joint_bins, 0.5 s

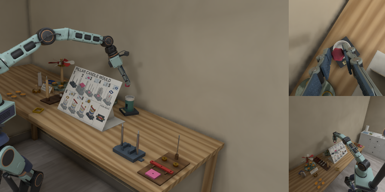R joints 37 55 -18 48 1 52 29, 541 -594 213, 14 -47 -87, -96 -28 -1, 28. Torso joints 341. Base. Camera -1171 -1008 798, 92 16 -36, 20 -98 7

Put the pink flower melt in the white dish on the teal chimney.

134 145 130 125 130 113 126 44 128 128 128 128
